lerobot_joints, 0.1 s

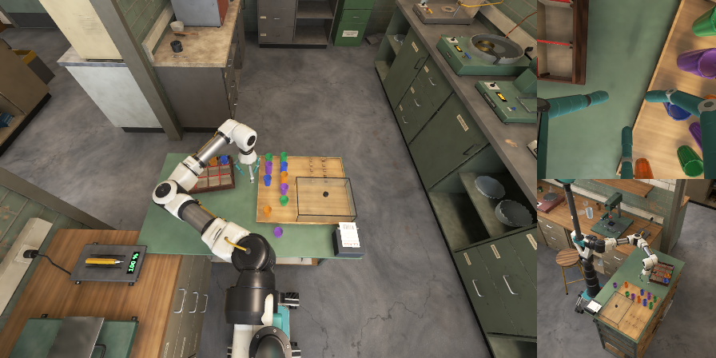R joints 78 28 89 101 -80 -98 64, 98 -677 114, 1 -1 -100, -98 20 -1, 56, tips 0 -34 199, 30 18 199, -29 18 199. Torso joints 438. Base. Head -88 58. Camera -17 -81 1050, 2 -52 -85, -100 -3 0
{"j1.pos": 78.4, "j2.pos": 28.4, "j3.pos": 88.9, "j4.pos": 100.7, "j5.pos": -79.9, "j6.pos": -98.4, "j7.pos": 63.7, "grip.pos": 32, "thumb_x.pos": 0.0, "thumb_y.pos": -34.3, "thumb_z.pos": 199.3, "index_x.pos": 29.5, "index_y.pos": 17.6, "index_z.pos": 199.4, "middle_x.pos": -29.1, "middle_y.pos": 17.6, "middle_z.pos": 199.5, "t1.pos": 438.2, "forward.pos": 0.0, "left.pos": 0.0, "turn_left.pos": 0.0, "pan.pos": -88.1, "tilt.pos": 58.0}

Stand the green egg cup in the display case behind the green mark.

{"j1.pos": 78.4, "j2.pos": 31.9, "j3.pos": 91.3, "j4.pos": 108.1, "j5.pos": -81.5, "j6.pos": -98.0, "j7.pos": 52.2, "grip.pos": 32, "thumb_x.pos": 0.0, "thumb_y.pos": -34.3, "thumb_z.pos": 199.2, "index_x.pos": 30.3, "index_y.pos": 18.1, "index_z.pos": 199.4, "middle_x.pos": -29.3, "middle_y.pos": 17.6, "middle_z.pos": 199.4, "t1.pos": 439.0, "forward.pos": 0.0, "left.pos": 0.0, "turn_left.pos": 0.0, "pan.pos": -88.0, "tilt.pos": 58.0}
